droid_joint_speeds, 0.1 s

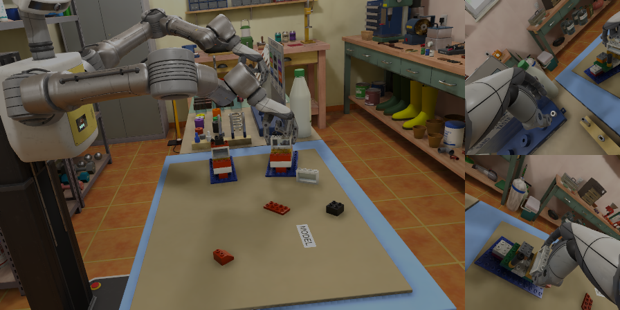R joints 91 38 -95 97 55 -72 102, 735 -47 101, 0 0 -100, 97 -23 0, 38, tips 12 13 134, 17 87 135, 7 48 67, -12 47 60. L joints 97 77 -92 115 74 -52 55, 683 273 228, 0 0 -100, -98 21 0, 44, tips 14 -21 134, 26 -81 135, 7 -81 135, -11 -44 71. Torso joints 677. Base. Camera 575 -1170 520, 0 93 -37, 99 -4 -9

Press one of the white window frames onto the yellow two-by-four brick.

[-0.04, -0.03, -0.01, -0.04, -0.04, 0.02, 0.01, 0.78, 0.000, -0.010, 0.000, 0.000, 0.000, 0.000, 0.000, 0.000, 0.000, 0.000, 0.000, 0.000, 0.00, -0.01, 0.00, -0.02, 0.01, 0.00, -0.01, 0.58, 0.000, 0.000, 0.000, 0.000, 0.000, 0.000, 0.000, 0.000, 0.000, 0.000, 0.000, 0.000, -0.001, 0.000, 0.000, 0.00]
